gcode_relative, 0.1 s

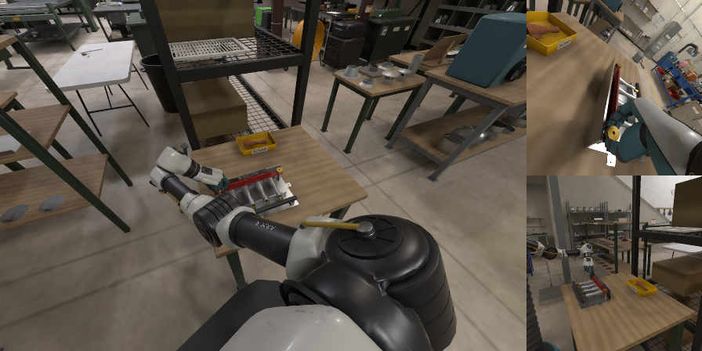R 542 -252 73, -3 -4 -100, -54 -84 5, 19, tips 14 30 124, 24 62 125, 8 66 125, -11 43 56, -22 42 51. Base. Head -42 47. Camera 52 -57 682, 50 -46 -73, -67 -74 0

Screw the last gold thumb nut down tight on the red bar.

G91 G1 X0.0 Y0.0 Z0.0 A0.0 B0.0 C0.0 S25.1
M100 (thumb) -0.4 -2.7 0.1
M100 (index) 0.0 1.5 0.2
M100 (middle) 0.0 1.7 0.2
